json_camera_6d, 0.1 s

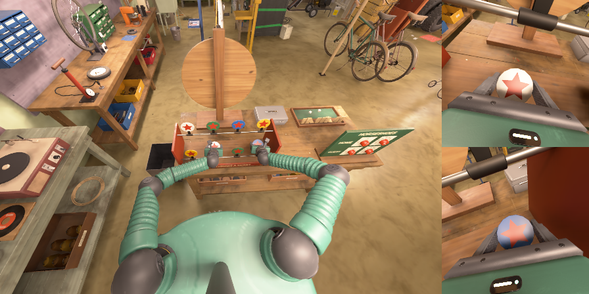R 257 -19 1036, 9 -30 95, 99 10 -7, 79. L -44 -5 1027, 1 -30 95, 100 0 -1, 80. Base. Head -7 57. Camera 1830, 0 -55 -84
{"right": {"position": [0.257, -0.019, 1.036], "rotation": [0.075, -0.947, -0.312, 0.993, 0.100, -0.067], "gripper": 0.079}, "left": {"position": [-0.044, -0.005, 1.027], "rotation": [0.002, -0.953, -0.303, 1.000, 0.005, -0.008], "gripper": 0.080}, "base": [0.000, 0.000, 0.000], "head": [-0.123, 0.987]}

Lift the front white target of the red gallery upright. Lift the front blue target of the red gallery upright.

{"right": {"position": [0.256, -0.019, 1.036], "rotation": [0.075, -0.947, -0.311, 0.993, 0.101, -0.067], "gripper": 0.076}, "left": {"position": [-0.047, -0.006, 1.027], "rotation": [0.004, -0.952, -0.305, 1.000, 0.006, -0.006], "gripper": 0.076}, "base": [0.000, 0.000, 0.000], "head": [-0.123, 0.987]}
